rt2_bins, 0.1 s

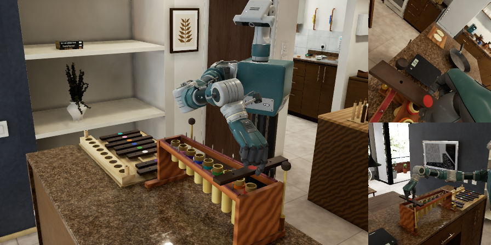R 644 174 233, -1 -1 -100, 47 88 -1, 15, tips 16 26 124, 16 67 125, 6 45 63, -10 43 56, -22 42 51. Base. Camera 1519 431 663, -83 -45 -32, -48 88 1

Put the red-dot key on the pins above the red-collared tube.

0 128 128 128 128 128 128 254 128 128 128 128 128 128 128 128 128 128 128 128 128 128 128 128 128 128
